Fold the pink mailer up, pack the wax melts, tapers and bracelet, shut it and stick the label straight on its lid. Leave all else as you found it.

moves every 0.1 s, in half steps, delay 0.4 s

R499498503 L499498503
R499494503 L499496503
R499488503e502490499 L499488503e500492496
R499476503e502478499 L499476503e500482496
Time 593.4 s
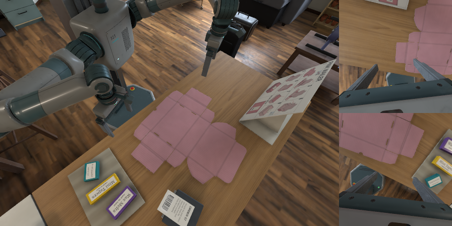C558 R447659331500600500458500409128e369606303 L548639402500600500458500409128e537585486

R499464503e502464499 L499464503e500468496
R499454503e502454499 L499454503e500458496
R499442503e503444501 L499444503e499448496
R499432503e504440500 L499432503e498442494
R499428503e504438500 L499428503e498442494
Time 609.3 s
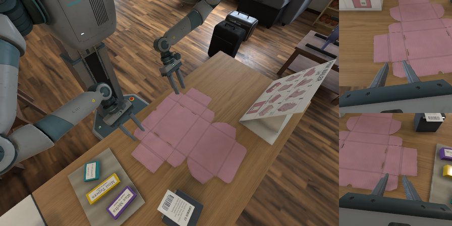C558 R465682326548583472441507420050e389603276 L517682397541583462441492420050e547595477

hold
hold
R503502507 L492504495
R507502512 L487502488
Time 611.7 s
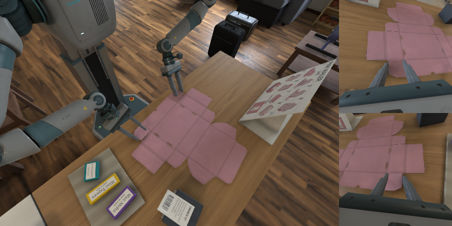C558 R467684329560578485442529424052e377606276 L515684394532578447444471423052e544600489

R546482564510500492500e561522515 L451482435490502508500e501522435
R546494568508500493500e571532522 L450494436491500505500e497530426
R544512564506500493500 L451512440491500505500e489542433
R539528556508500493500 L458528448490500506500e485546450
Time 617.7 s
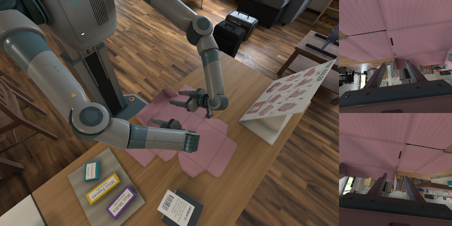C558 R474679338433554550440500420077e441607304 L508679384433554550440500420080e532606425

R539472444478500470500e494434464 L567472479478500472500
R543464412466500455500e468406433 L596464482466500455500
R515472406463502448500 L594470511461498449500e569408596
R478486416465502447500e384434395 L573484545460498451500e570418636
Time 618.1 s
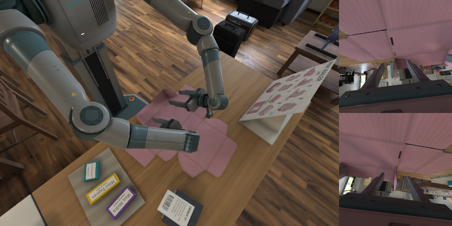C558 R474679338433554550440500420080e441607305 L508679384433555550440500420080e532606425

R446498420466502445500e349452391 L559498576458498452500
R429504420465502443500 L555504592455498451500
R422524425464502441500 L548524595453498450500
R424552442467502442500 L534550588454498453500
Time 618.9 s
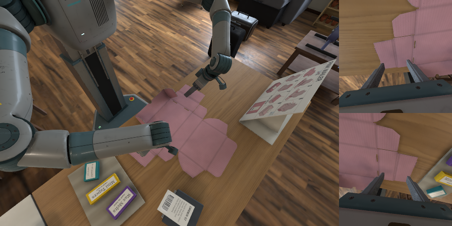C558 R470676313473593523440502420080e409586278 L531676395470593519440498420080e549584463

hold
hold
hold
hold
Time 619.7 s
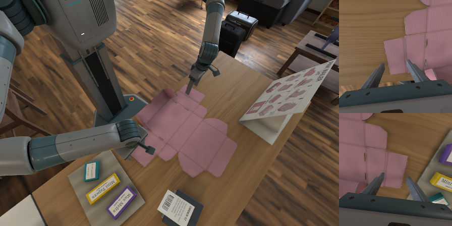C558 R462683309492599513440506420080e392588273 L533683403485599503440494420080e549585480

R499514498500502500500 L500512496
R502528495 L503528490
R505532496 L502532489
R506524500 L500526489
R507512508 L494512490
R508504516 L489504487
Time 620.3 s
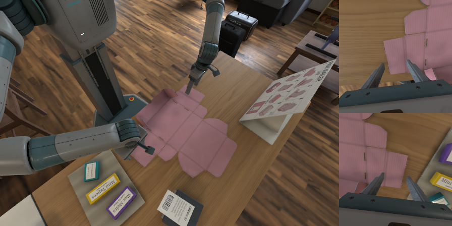C558 R462684308492599513440506420080e392588273 L533683403485599503440494420080e549585480

R511502522 L483502483
R512500521 L483500483e500500478
R508496516 L486496486
R507488512 L489488489
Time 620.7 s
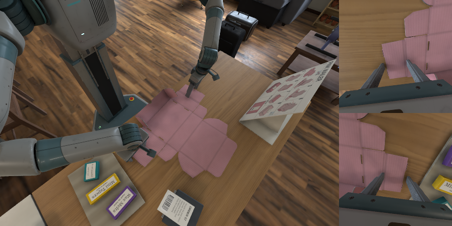C558 R463688308492599513440506420080e393590274 L534688401485599504440494420080e549588477

R508472514 L489474487
R511458517e507478497 L488458485
R514448525 L481446479
R520444531 L476444471
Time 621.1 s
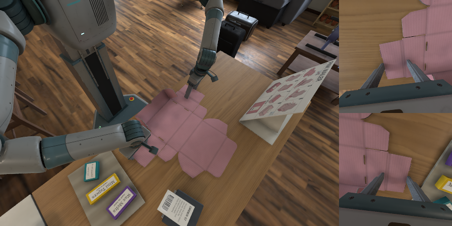C558 R465688310491599512440504420081e396591274 L532688399486599505440495420081e549588474

R526448539 L469448465
R531454546 L464456458
R535466551 L460464453
R537478552 L459478449
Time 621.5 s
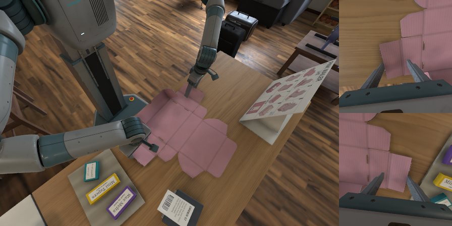C558 R465683311491599511439504421082e396588274 L532683399487599505440496420082e549585474

R534500549 L460500453
R528524540 L468526461e496518467
R517550528 L478552476
R507572512 L490572491494502507500
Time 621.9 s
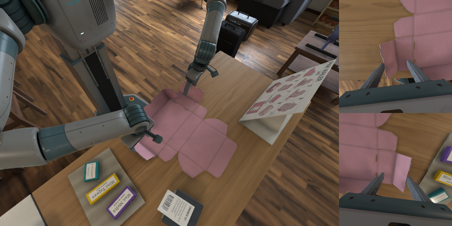C558 R469675315491599510439502421082e401584274 L528674394487599506441497420082e550581470

R492578484506498500500e490534502 L513578512498502505500
R483534455497500503500e481506495 L538536531504500499500
R476500460493500503500e487490494 L530504533
Re495494498 L514496525
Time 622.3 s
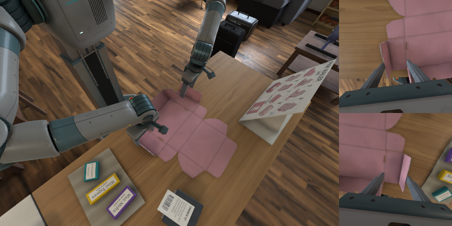C558 R473672321491599509439501421081e407584277 L524672388489599506441499420081e549580462

L504496509501502497500
hold
L502500499
R500500500 L500500500500500500500
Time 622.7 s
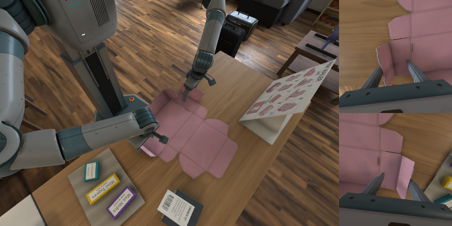C558 R472683316489599509439501420080e405588276 L528682391488599508440499420080e549585464

hold
hold
R499498503500500500460 L496498501500500500460
R498498501500500500460 L498498501500500500460
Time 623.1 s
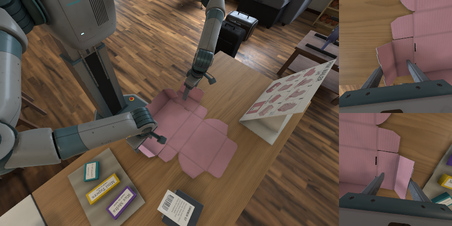C558 R471682316489599508440500420080e405587276 L528682392489599509439500420080e549585465

R498498501500500500460 L498498501500500500460
R499500503500500500460 L498500501500500500460
R499500503500500500460
L498500501
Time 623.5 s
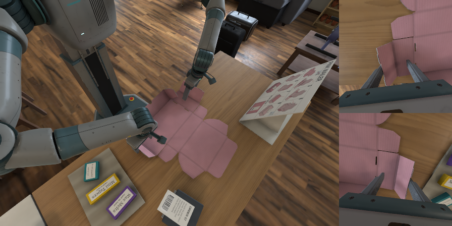C558 R471682316489599508440500420080e405587276 L528682392489599508440500420065e549585465

hold
hold
R503496507 L492496497
R497482510 L486482497
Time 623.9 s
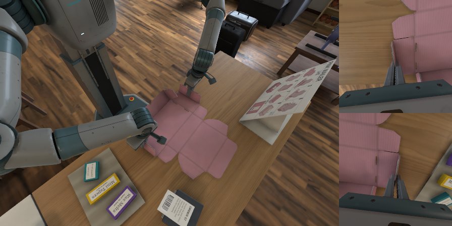C558 R470682315488599508440499420002e405587276 L529682393489599509440501420002e549585465

R489464517 L476464499
R483446532 L460446501
R481436550 L442436501
R484434569 L428434496
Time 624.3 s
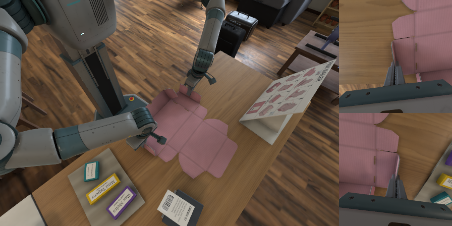C558 R470682315488599507440499420002e405587276 L529682393490599510440502420002e549584465

R489438582 L418440489
R494450590 L414450482e499480470
R497460593 L410460477e497486458
R499474591 L412474476e495494455
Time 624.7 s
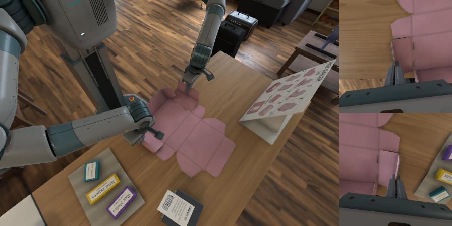C558 R467675318488599507440498420002e404584275 L524675393490599510440502420002e550581465

R498486582 L419484480e494504457
R499494558 L443494486e495508470
R498500535 Le496508484
hold
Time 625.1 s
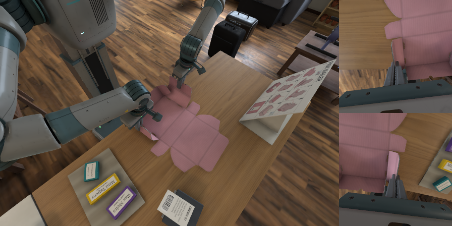C558 R466666331488599507440498420002e408580276 L512666392490599510440502420002e550577461

hold
hold
hold
hold
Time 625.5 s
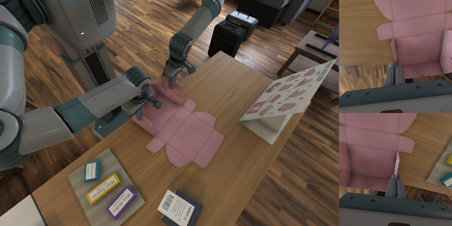C558 R466663341488599508440499420002e413580278 L502663389490599509440501420002e549576455

R496506501500500500540 L499506503498500501540
R496508500500500500540 L500508504498500501540
R493508494500500500527 L503510507498500501533
R489506483502500499500 L512506515501500502500
R475504441507500506500 L550504541505500507500
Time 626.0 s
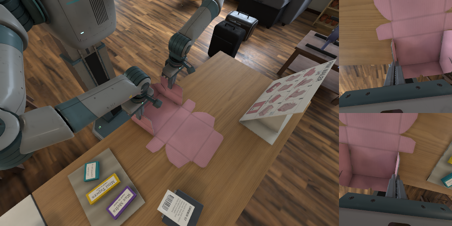C558 R466663341489599508440500420002e413580278 L502663389489599509440501420002e549577455

R469502396512500515500 L591502557512500515500
R500504378518500523500 L616504534518500523500
R543510389522500528500 L619510491522500528500
R571524412525500531500 L606524457523500532500
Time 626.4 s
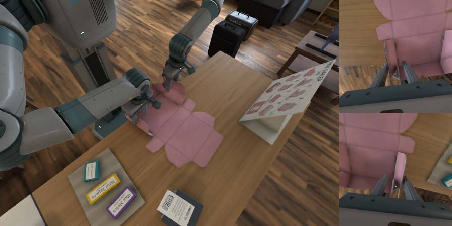C558 R465665340488599508440500420050e412581278 L502665390489599508439500420050e549578456

R578538431527500530500 L588538445524500534500
R561556459529498530500 L557556452520500535500
R538580492533498524500e592574561 L519578467514502537500e466580400
R516582513530498516500 L493580481507502534500e466578423
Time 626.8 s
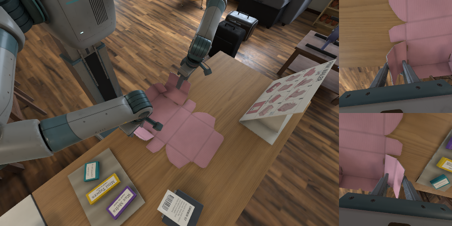C558 R464666323478596517440500420050e405581275 L518666395478596517439500420050e550578464

R505558518 L484558491
R502526510508500503500
L494508500
L496502501500500500500
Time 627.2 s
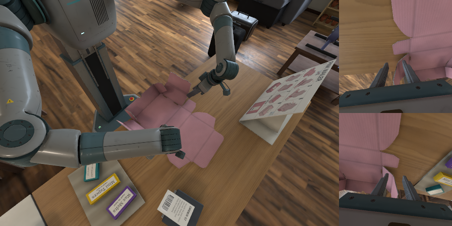C558 R476675314461586533440504420050e420589283 L531674387458586528440497420050e546588448

hold
hold
hold
hold
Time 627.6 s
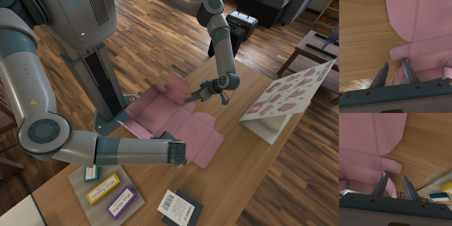C558 R476682316458581540440508421050e425596287 L529682385450582529440492421050e543594443

hold
R501514497 L502512495
R506528493 L506526487
R507532497 L503532486
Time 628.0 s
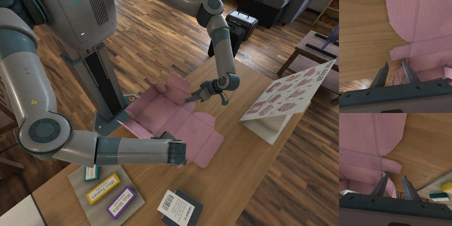C558 R476682316458581540440508421050e425596288 L529682385450582529440492421050e543594442

R507524502 L499526487
R505512507 L495514491
R507504512 L490504491
R508502516 L486502486
R512500519 L483500485
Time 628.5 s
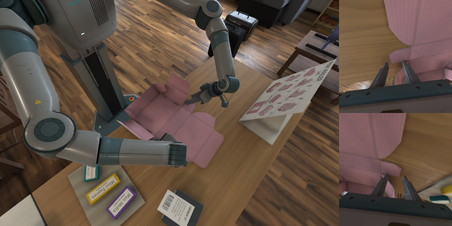C558 R477686315458581540440508421050e427598289 L529685384450581529440492421050e541597440

R508494516 L487494488
R507486512 L490486491
R507472512 L491472493
R508458514 L487458490
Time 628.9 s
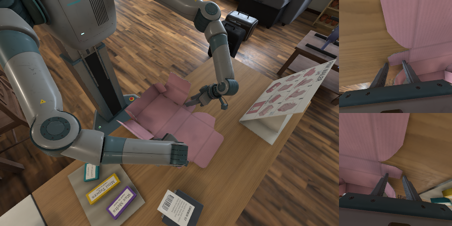C558 R479687316458582540440507421051e428599291 L529687382451582530440493421051e540598437

R512448521 L483448483
R513450523505500496500 L482450481
R501476508512500491500 L494476496488500509500
R487508490520502484500 L508508514480500514500
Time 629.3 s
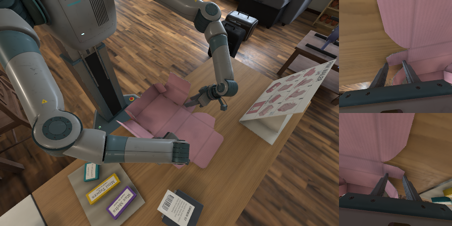C558 R479686317457581539440506420052e429598291 L528686381451582531440493421052e540597437

R481536479523502482500 L516534524475500518500e507532545
R485542482523502482500 L512542521477500518500e501536536
R494528496520500484500 L502528506480500514500
R504510511516500485500e492516501 L491510493484498513500
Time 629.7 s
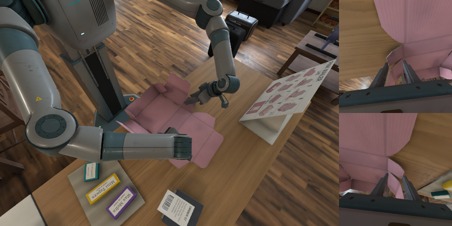C558 R481678318458582539440508420051e428595289 L527678380451582530439493421051e541594437

R512486521515500488500 L485486482485498512500
R516470526515500488500 L481470477485500510500
R524460534513500491500 L473460470485500510500
R533458545513500489500 L464458458485500510500
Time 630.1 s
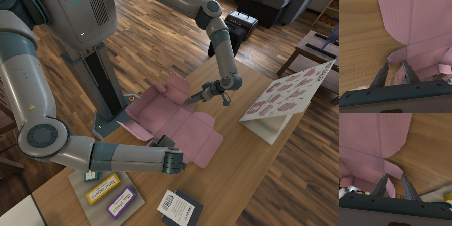C558 R478684316466579550441523423050e421600287 L529684382443580520441477423050e542599445

R543462563513500489500 L452462441485500510500
R543472561512500491500 L452472443488500509500
R547480566510502492500 L448480438490500508500
R547494567509500495500e542512531 L448494437e479512450
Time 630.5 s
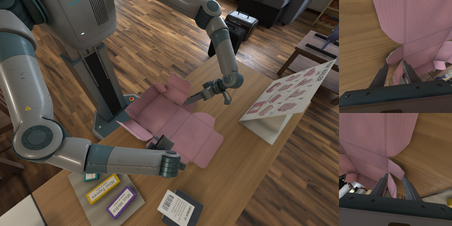C558 R480681317470578556443532425053e420600286 L528681380439578514442468425053e543599447

R545516566510500494500e544522537 L449516440492500507500e475522447
R539530556510500494500 L456530446490500508500
R528540539512500491500 L469540463488500509500
R515538527512500491500 L481538479488498507500
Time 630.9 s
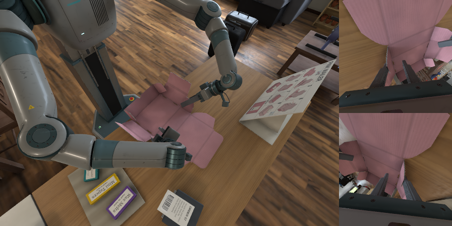C558 R487676327474576560445539427051e423600288 L520676371435575509444460427051e542599443

R501514508503502497500 L494514496496498501500
R492488497491502505500 L504488509508498493500
R479474480473500519500 L516472526526500479500
R470470462458500531500 L531470542542500469500
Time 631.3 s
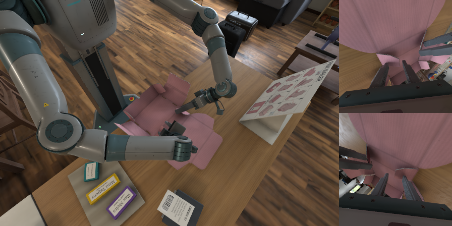C558 R494680336476573564446545429050e429604293 L513680361432573506446455429050e538603436

R468478450460498541500 L539478545550502474500
R474490450469496546500 L541490540552504484500
R485504455481496544500 L540502525547504493500
R496510461487496537500 L536512516542504497500
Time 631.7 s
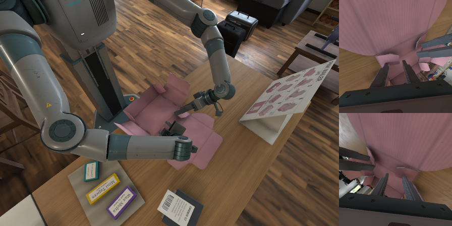C558 R494681336475574563445542428050e429604293 L513680362433574507445458428050e538603436

R498514467489496532500 L531514509535504497500
R498508477492498523500 L518510508525502499500
R496502491494498513500 L507502506515502499500
hold
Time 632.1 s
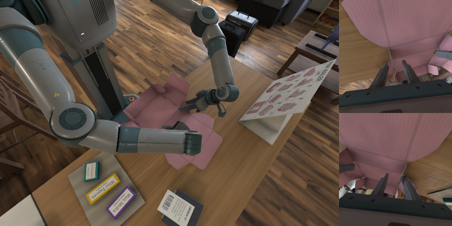C558 R490679328456576547439514422050e439599299 L520678368442576529441486421050e535598425

R496498501
hold
hold
hold
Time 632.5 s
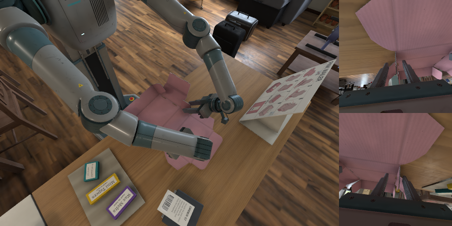C558 R490681323444571544439501421050e449601310 L525681369443571542440499420050e525601411

R490498497500500500460 L490498497500500500460
R484496493499500498460 L486498491499500498460
R487494490493500492460 L488494492493500492462
R496490491486500482486e468468450 L498490494486500482500e547464544
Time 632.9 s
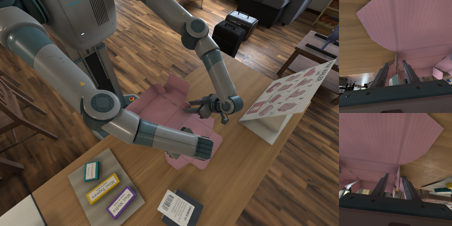C558 R490681323444571543439500420050e450601311 L525681369444571543439500420050e524601410

R509486495478500472500 L508488499478500472500
R516484496474498465500 L513486499474498465500
R518484495470498460500 L515484499470498460500
R521484492465498454500 L516484498464498452500
